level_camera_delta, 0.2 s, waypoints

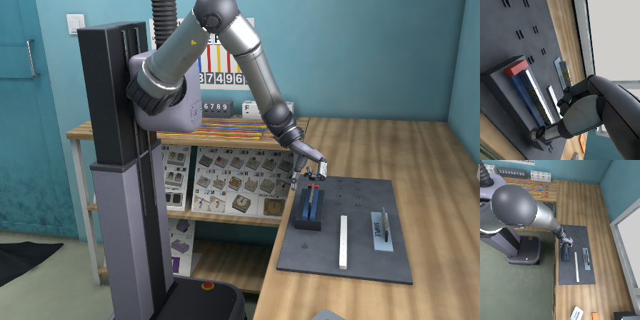R 160 461 982, -9 91 -41, 98 0 -22, 20, tips 18 -1 105, 17 27 71, 5 37 62, -8 34 55. Base. Camera 537, -1 37 93, 100 3 0

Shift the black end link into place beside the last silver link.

R501499490500500500501t500500500i500500500m500500500r500500500
